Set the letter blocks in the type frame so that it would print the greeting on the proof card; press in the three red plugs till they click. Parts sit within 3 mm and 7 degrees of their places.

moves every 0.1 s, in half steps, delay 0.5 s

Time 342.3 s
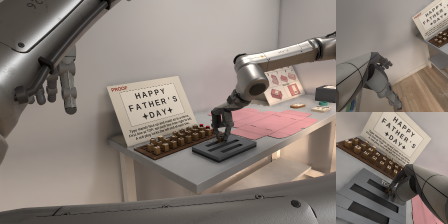C515 R544581473499600502444498583004t516537634i519567636m507548568r489547560e643507461 L455520360500600500568500427104t509510633i525388635m506387635r489387631e462526272

R499466502t500499500i498500500m499499511r500497510
R494462517500498500500t500503500i499499500m499500507
R486470538498494499500t501509498i501493498m500500503r500499504
R475482564498492499500t500501500i500498500m500500502r500500502
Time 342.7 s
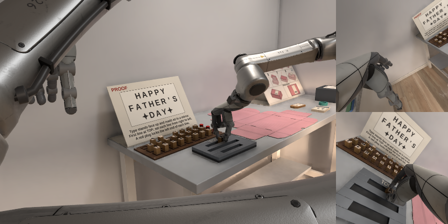C515 R544581473499600502444498583007t516535634i519568635m507548568r489547560e643507461 L455520360500600500568500427104t509510633i525388635m506387635r489387631e462526272

R468494585500494500500t500502499i500497499m500500501
R463502594499494502500t500505499i500494499m500500498r500500498
R464506592499494502500t499497501i499501501m500501500r500500501
R472510577499494502500t499500500i500499500r499500500
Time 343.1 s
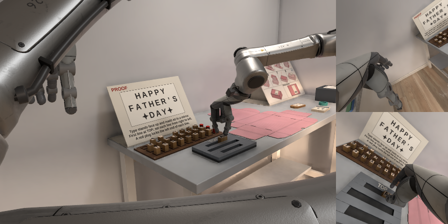C515 R543575475500600502443498582010t516532634i517571635m507547579r489544570e643505461 L455520360500600500568500427104t509510633i525388635m506387635r489387631e462526272

R479514559501494502500t499494501i499504501m500500502r500500502
R489512536502496501500
R493506519
hold
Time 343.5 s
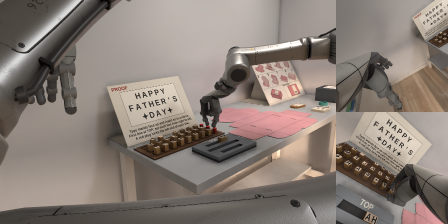C515 R536574493500600499439501579002t517538633i517565634m507547578r489544570e638508461 L455520360500600500568500427104t509510633i525388635m506387635r489387631e462526272

R502500501501500502500
hold
hold
hold
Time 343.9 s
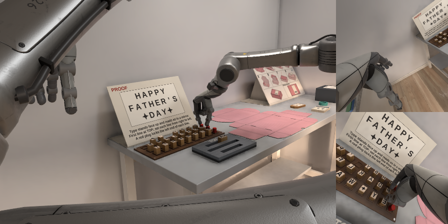C515 R531577504501600499436501577009t516533634i516568635m507547580r489544572e631514461 L455520360500600500568500427104t509510633i525388635m506387635r489387631e462526272

R498504501
R495510505500502500500
R495516503
R498518499t500501500i500499500
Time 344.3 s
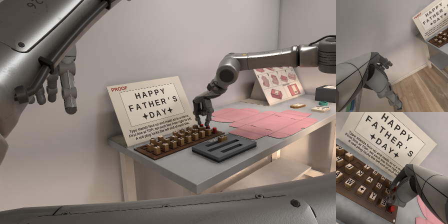C515 R531577505500600500436500577010t516532634i516569635m507547580r489544572e631514462 L455520360500600500568500427104t509510633i525388635m506387635r489387631e462526272

R502514499t500504500i500496500
R502506499
R502502499i500496500
Rt501503500i501496500
Ri501496499r500500499
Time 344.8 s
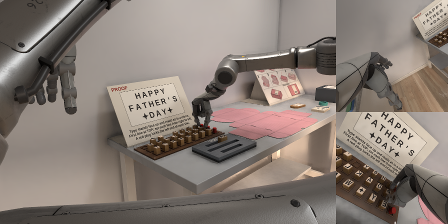C515 R530580505500600499437500577010t516532634i516569635m507547580r489544572e629516461 L455520360500600500568500427104t509510633i525388635m506387635r489387631e462526272

R502496499t501511497i502489496m500500497r500500497
R502482499t502518494i503482493
R503464497t502521492i503482492m500500496r500500497
R504452491t502521493i503481493m500500497r500500497
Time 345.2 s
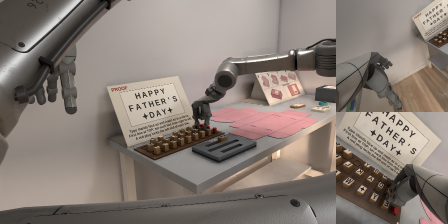C515 R530582505500600500437500577005t516535634i517566635m507547580r489544572e629517462 L455520360500600500568500427104t509510633i525388635m506387635r489387631e462526272

R506452477500502500500t502520493m500500497r500500497
R514462452t502520493m500500497r500500497e515466498
R521474429t502520493m500500497r500500497
R524486417t502520493m500500497r500501497
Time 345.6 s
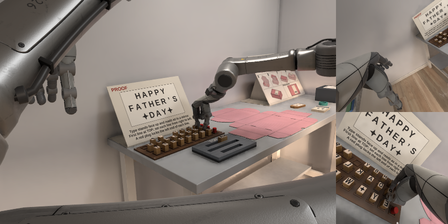C515 R530581505500600500437500577003t516536634i517563635m507547578r489544569e629516462 L455520360500600500568500427104t509510633i525388635m506387635r489387631e462526272

R524496415500502500500t502520493m500500497r500501497
R524500415t502520493m500500497r500501497
R522502417499502498500t502520493m500500497r500501498
R522508425t502520493m500501497
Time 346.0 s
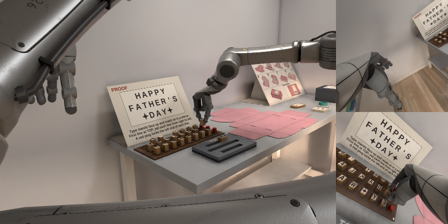C515 R531572500500600500437500578002t516537634i517563635m507547574r489544566e632510461 L455520360500600500568500427104t509510633i525388635m506387635r489387631e462525272

R517516436t502520493r499502499
R510528461t502520493
R506536483t502520493
R503528495t502520493
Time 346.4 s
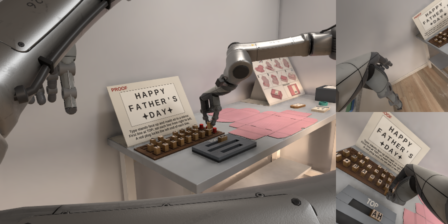C515 R536571483499600501438499579002t516537634i517563635m507547571r489545562e639504461 L455520360500600500568500427104t509510633i525388635m506387635r489387631e462525272

Rt502520493
Rt502520493
Rt502520493
Rt502520493
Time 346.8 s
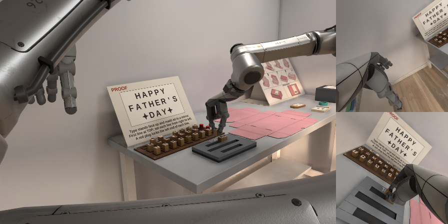C515 R539574470500600501439499579003t516537634i517563635m507548568r489547560e640504461 L455520360500600500568500427104t509510633i525388635m506387635r489387631e462525272

Rt502520493
Rt502520493
Rt502520493
R502498499500502500500t502520493
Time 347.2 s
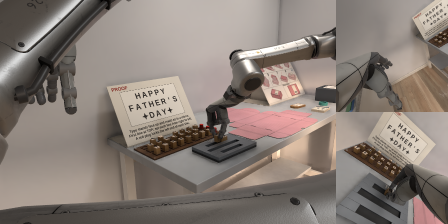C515 R539578470500600500439500579003t516537634i517563635m507549568r488547560e640505461 L455520360500600500568500427104t509510633i525388635m506387635r489387631e462525272

R501500502494504498500t502520493
R502504507490506497500t502520493
R502506507496504499500t502520493
R501506502503502503500t502520493
R505508497507500506500t502520493
R507508496509500506500t503520493i503481492
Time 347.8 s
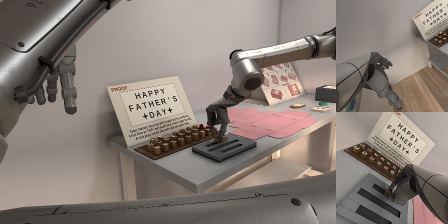C515 R539578470500600499439501580003t516537634i517563635m507549568r488547560e639505461 L455520360500600500568500427104t509510633i525388635m506387635r489387631e462525272

R507508498507500506500t503520493
R504508499t502515495i502485495
R504504499t501505499i501495499
R503500497t500499500i500501500
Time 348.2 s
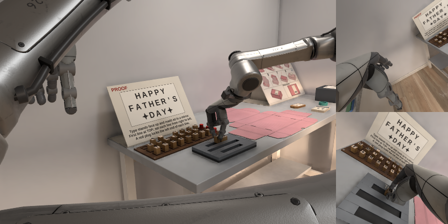C515 R539579471500600498441502581003t516537634i517563635m507548568r488547560e639506461 L455520360500600500568500427104t509510633i525388635m506387635r489387631e462525272

hold
Rt500499500i500501500
R502498499
Rt500497500i500502500
